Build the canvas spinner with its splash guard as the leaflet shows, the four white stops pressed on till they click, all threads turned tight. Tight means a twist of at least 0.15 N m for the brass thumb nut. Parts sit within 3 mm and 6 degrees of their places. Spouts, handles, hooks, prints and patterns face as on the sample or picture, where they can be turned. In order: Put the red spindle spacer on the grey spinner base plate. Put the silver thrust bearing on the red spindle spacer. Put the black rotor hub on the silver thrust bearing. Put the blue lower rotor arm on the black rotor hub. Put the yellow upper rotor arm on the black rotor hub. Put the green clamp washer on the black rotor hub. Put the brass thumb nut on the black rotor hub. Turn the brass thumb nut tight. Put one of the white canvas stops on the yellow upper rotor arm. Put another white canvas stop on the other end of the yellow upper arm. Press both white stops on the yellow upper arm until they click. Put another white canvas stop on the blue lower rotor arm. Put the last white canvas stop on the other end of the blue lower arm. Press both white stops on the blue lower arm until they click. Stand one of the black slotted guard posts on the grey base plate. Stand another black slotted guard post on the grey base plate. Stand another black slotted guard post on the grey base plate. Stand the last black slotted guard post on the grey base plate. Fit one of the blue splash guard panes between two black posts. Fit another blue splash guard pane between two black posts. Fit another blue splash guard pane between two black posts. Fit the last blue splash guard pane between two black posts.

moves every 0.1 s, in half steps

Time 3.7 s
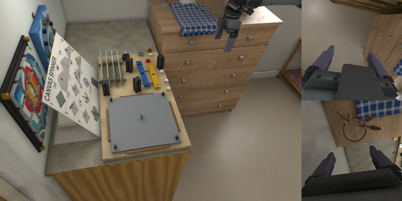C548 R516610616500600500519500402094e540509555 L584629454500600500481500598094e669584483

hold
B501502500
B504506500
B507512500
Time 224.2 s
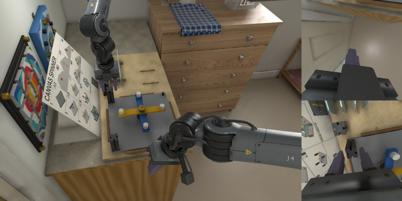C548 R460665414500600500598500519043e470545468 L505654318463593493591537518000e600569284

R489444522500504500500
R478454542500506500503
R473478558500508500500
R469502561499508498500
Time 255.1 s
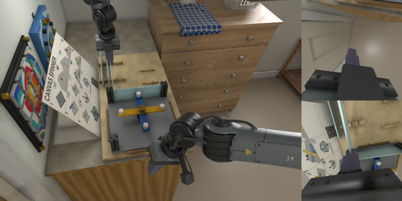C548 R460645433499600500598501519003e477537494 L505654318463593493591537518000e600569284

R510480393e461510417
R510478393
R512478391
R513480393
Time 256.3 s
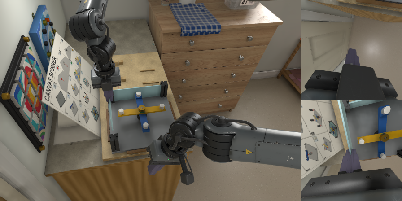C548 R466648384500600500598500519003e469546449 L505654318463593493591537518000e600569284

R500516500
R500506500
hold
hold
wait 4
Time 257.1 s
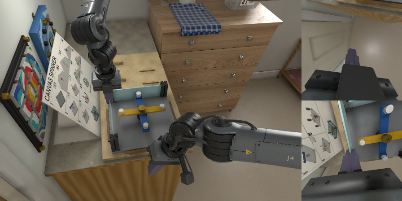C548 R466650384499600500598501519003e470547449 L505654318463593493591537518000e600569284

R500502500500500497500
R500504500
R500506500
R500508500
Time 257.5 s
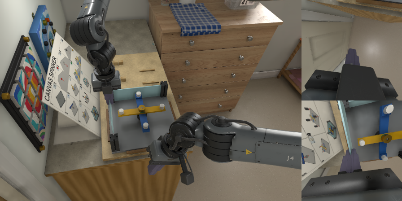C548 R466651384501600500598499519003e470548449 L505654318463593493591537518000e600569284

R500508500
R500508500
R500510500
R500510500
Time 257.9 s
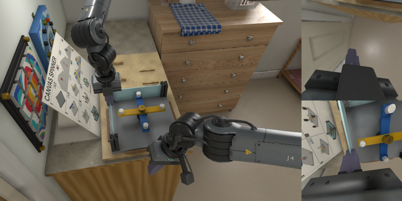C548 R466653384501600500598499519003e471549448 L505654318463593493591537518000e600569284

R500510500
R500510500
R500510500
R500508500
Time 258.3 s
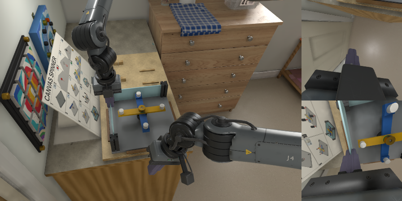C548 R466656384500600501598499519003e472550447 L505654318463593493591537518000e600569284

R500508500
hold
R500502500
hold
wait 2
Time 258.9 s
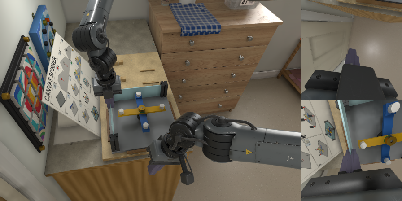C548 R466657384501600500598499519003e472550447 L505654318463593493591537518000e600569284

R500510500
R500524500
R500538500498500501500
R499544498
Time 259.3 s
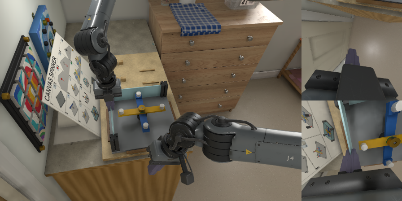C548 R465662384500600500598500519003e474552446 L505654318463593493591537518000e600569284

R500544500
R500538500
R500528500
R500520500
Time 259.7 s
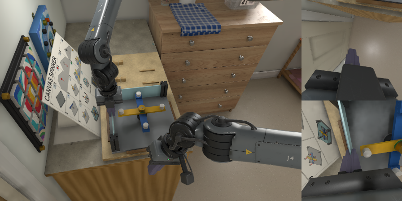C548 R466670384500600500598500519003e477556443 L505654318463593493591537518000e600569284

R500514500
R500510500
hold
R500502500
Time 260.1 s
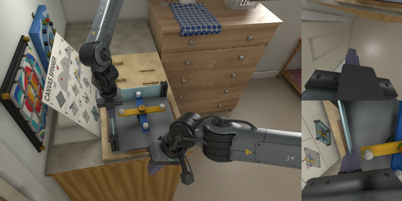C548 R465672384500600500598500519003e478557442 L505654318463593493591537518000e600569284

hold
hold
R500500500
R500498500500500500513
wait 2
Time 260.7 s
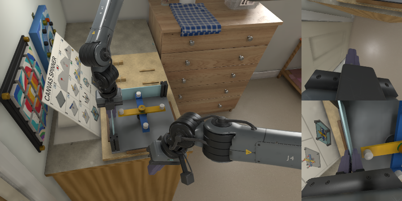C548 R465672384500600500598500519015e478557442 L505654318463593493591537518000e600569284

hold
hold
hold
R500488500e492490506
R500474500e486482512
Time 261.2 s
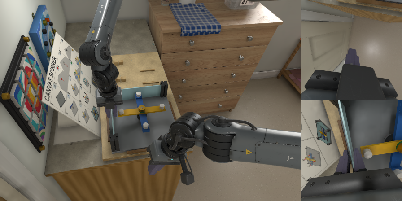C548 R466670384500600500598500519016e477557442 L505654318463593493591537518000e600569284

R498456501e483478522
R499442506e478472528
R498436514
R495438523500500500503
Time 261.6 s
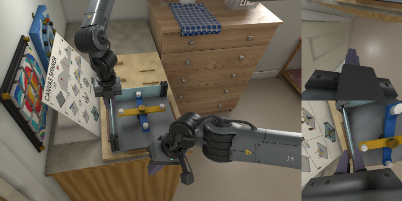C548 R465657386500600500598500519016e472551448 L505654318463593493591537518000e600569284

R492448537
R491460553499500498507
R485474572
R483488590502500499504
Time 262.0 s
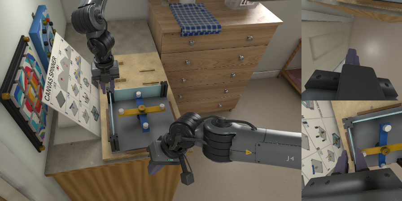C548 R462650399500600499598500519027e470545462 L505654318463593493591537518000e600569284

R482496599e506476581
R480500600500500500504e509474582
R481502601e515476580
R482502603500500500503
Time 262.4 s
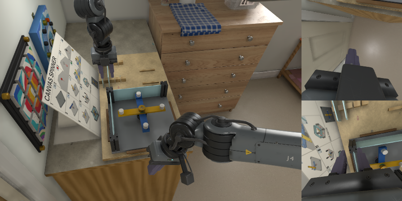C548 R458649422500600500598500519034e472540480 L505654318463593493591537518000e600569284

R480500600
R480502600502500499504
R481502601
R479502603500500500504
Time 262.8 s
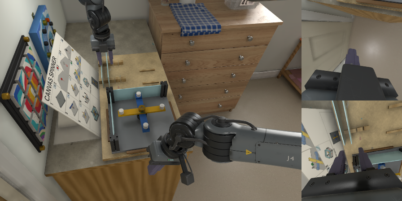C548 R453650444500600500598500519042e478536495 L505654318463593493591537518000e600569284

R480502600e528474554
R482504593
R485510576
R491520560
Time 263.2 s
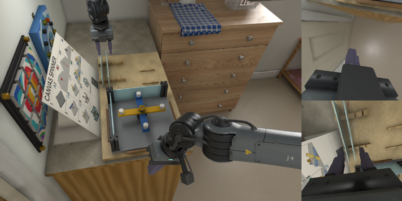C548 R450651463500600500598500519042e483532505 L505654318463593493591537518000e600569284

R493534539
R495544523500500500503
R497540510
R500528503
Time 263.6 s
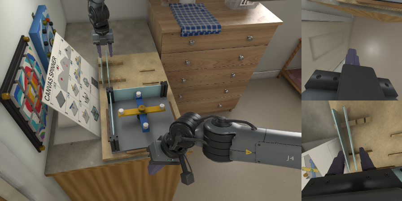C548 R449659468501600500598499519042e484535504 L505654318463593493591537518000e600569284

R500514500
hold
R499500498
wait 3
R500506500500500500471
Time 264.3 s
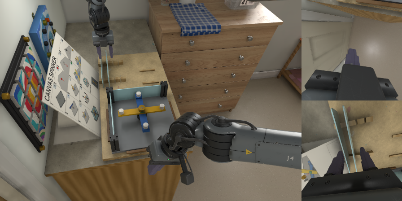C548 R449661468500600500598500519045e484536503 L505654318463593493591537518000e600569284

R499512498
R500510497
R500504500
hold
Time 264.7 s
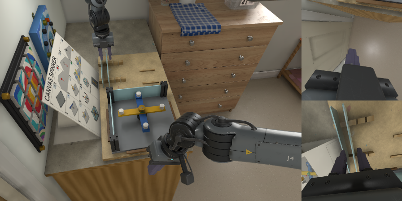C548 R448663467500600500598500519024e484538502 L505654318463593493591537518000e600569284

hold
R500508500
R500520500
R502530499
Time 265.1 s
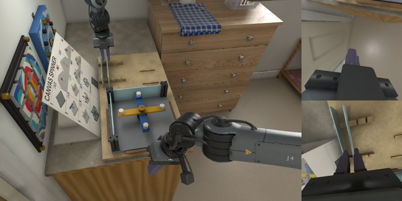C548 R448665468500600500598500519016e484539501 L505654318463593493591537518000e600569284

R502534499
R500536500
R500536500
R500530500
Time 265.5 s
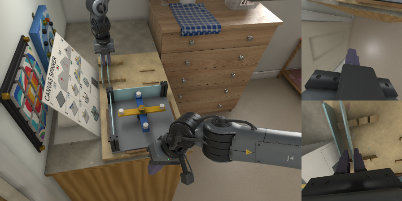C548 R449673467501600500598500519016e483544497 L505654318463593493591537518000e600569284

R500522500e494510485
R498512501
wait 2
R501500502500500500484
hold
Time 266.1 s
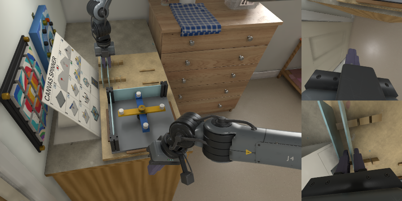C548 R449676468500600500598500519016e483546495 L505654318463593493591537518000e600569284

hold
hold
hold
hold
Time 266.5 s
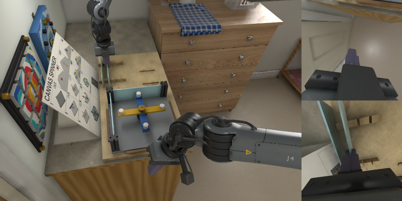C548 R449676468500600500598500519003e483546495 L505654318463593493591537518000e600569284

hold
hold
R500488500
R500472500
R499452498
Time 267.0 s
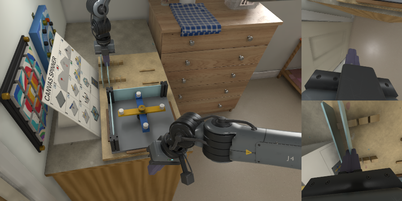C548 R449672467500600500598500519003e483544497 L505654318463593493591537518000e600569284

R502440496
R510436490
R520440483
R534452469
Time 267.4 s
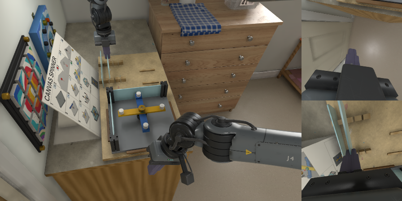C548 R452658465500600500598500519003e484536504 L505654318463593493591537518000e600569284

R547462455
R562472442e500492503
R570478433
R575482430
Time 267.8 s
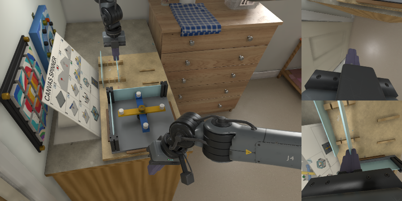C548 R466652451500600500598500519003e485534506 L505654318463593493591537518000e600569284

R577482429
R575480430
R574480431
R575482430e478522459
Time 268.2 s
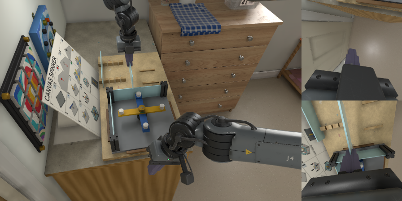C548 R483648436500600500598500519003e483538501 L505654318463593493591537518000e600569284

R575482430
R574480431
R575480430
R574480428
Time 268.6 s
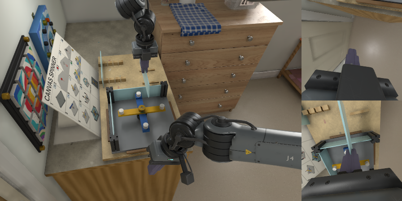C548 R500643420500600500598500519003e478545489 L505654318463593493591537518000e600569284

R575482430
R575480430e474524391
R575480430e464502366
R568484433e468488361
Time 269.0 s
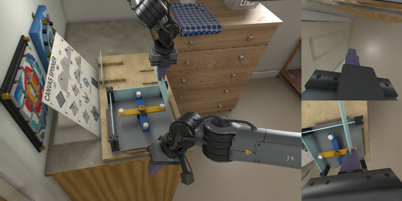C548 R516639405500600500598500519003e473550465 L505654317463593493591537518000e600569284

R562490442e489498380
R549504455
R537522469
R522540482
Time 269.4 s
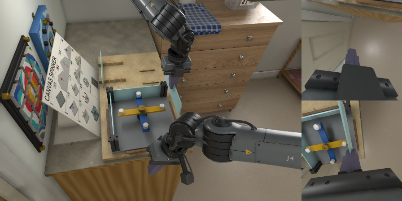C548 R526642396500600500598500519003e474553445 L505654318463593493591537518000e600569284

R509548491
R502542499
R500530500
R500516500
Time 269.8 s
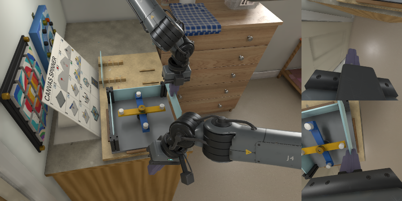C548 R527650395500600500598500519003e477557446 L505654318463593493591537518000e600569284

hold
hold
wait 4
R500500500
R500502500
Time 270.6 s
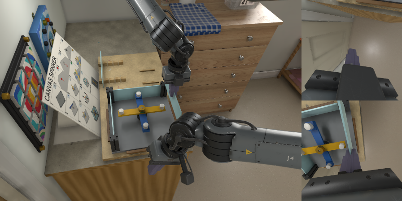C548 R527651395500600500598500519003e477558446 L505654318463593493591537518000e600569284

R500504500
R500506500
R501508502
R501508502
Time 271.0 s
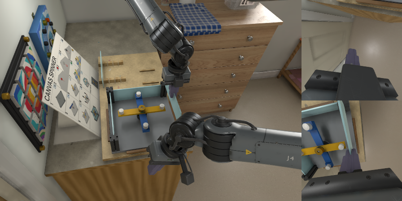C548 R527652396500600500598500519003e478558447 L505654318463593493591537518000e600569284

R500508500
R500510500
R500510500
R500510500
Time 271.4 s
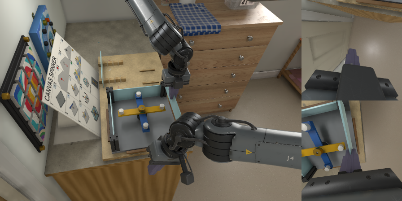C548 R527654396500600500598500519003e478559447 L505654318463593493591537518000e600569284

R500510500
R500510500
R500508500
R500506500
